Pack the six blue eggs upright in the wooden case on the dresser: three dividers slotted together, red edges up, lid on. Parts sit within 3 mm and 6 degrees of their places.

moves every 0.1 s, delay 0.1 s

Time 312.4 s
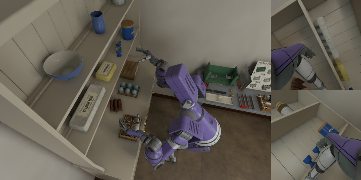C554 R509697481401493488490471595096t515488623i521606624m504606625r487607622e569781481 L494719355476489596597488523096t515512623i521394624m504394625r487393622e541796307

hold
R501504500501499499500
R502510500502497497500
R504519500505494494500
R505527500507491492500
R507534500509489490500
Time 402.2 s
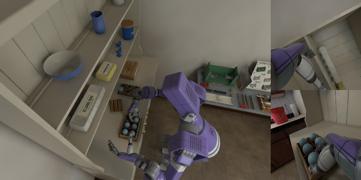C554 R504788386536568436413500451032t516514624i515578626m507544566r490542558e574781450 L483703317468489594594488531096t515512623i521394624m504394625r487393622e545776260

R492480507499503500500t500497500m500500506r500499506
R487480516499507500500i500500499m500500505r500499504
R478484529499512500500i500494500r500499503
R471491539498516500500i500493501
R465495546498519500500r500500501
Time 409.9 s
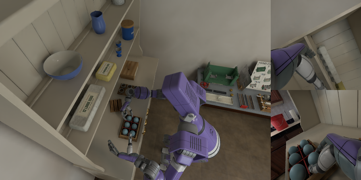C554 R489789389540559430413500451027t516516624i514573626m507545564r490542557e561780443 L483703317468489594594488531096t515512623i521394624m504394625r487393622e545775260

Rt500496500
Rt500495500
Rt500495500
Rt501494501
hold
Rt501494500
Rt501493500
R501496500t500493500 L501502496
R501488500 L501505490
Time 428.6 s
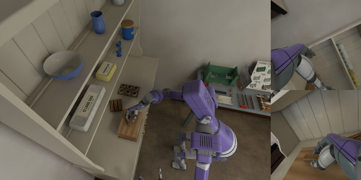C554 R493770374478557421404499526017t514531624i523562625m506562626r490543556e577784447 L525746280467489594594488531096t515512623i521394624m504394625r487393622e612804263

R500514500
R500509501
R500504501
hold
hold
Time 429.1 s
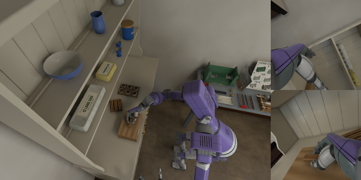C554 R494776374478557421403499526018t515530624i523563625m506563626r490543556e579787448 L525746280467489594594488531096t515512623i521394624m504394625r487393622e612804263

R500501500t501511497i500494498m500495498
Rt499500500i499500500m500499500
Rt500499500i500501500m500501500
Rt500499500i500502500m500502500
Rt500499500i500502500m500502500
Rt500498500i500503500m500503500
Rt500496500i500503500m500505500r500499504
Rt500497500m500504499r500498506
Rt500499500m500503499r500498507
Rm500500499r500499505
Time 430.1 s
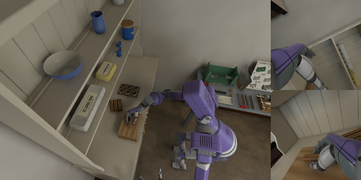C554 R494776374478557421403499526028t515525625i523567625m507569625r490541561e579787448 L525746280467489594594488531096t515512623i521394624m504394625r487393622e612804263

Ri501501500m500499500r500499504
hold
hold
R500491500t500495500i500505500m500505500
R501482501t500489500i500511500m500511500
R505474506500502501500
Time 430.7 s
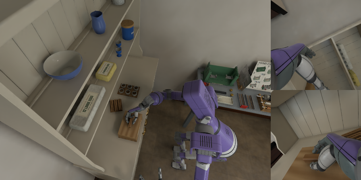C554 R494774374478557421403499526034t515522625i524571626m507571625r490540566e578785448 L525746280467489594594488531096t515512623i521394624m504394625r487393622e612804263

R510472514500505500500
R518471528500510500500
R526473538500514500500
R530475543500516500500e518491529
R530476543500515499500
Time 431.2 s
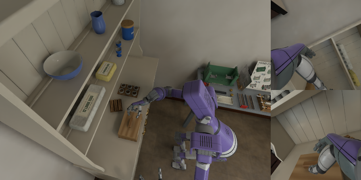C554 R502761386466557425409499541050t515515625i524579626m507579625r490540566e583781457 L525746280467489594594488531096t515512623i521394624m504394625r487393622e612804263

R529475543500515499500
R526479538500513499500
R520483530500511500500
R514488521500508500500
R507495510
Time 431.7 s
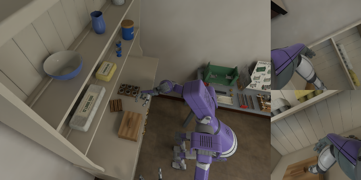C554 R514750406449556435421499561050t515514625i524579626m507579625r490540566e589776466 L525746280467489594594488531096t515512623i521394624m504394625r487393622e612804263

hold
hold
hold
hold
hold
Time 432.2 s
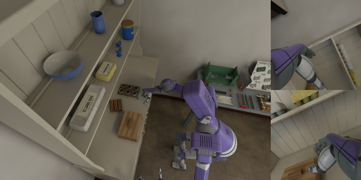C554 R515749407448556436422499563050t515514625i524579626m507579625r490540566e590776467 L525746280467489594594488531096t515512623i521394624m504394625r487393622e612804263

hold
hold
hold
hold
hold
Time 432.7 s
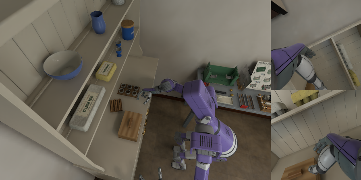C554 R515749407448557436422499562050t515514625i524579626m507579625r490540566e590776467 L525746280467489594594488531096t515512623i521394624m504394625r487393622e612804263

done
